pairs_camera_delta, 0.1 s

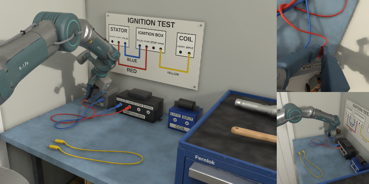R -225 26 1300, -42 72 55, -73 -63 27, 9. Base. Camera 1351, 3 -93 -36

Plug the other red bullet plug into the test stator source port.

position x=+5 y=-2 z=+5 rotation rx=+0.1 ry=+0.2 rz=+0.0 grip=-2 | base forward=+0 left=+0 turn_left=+0.0
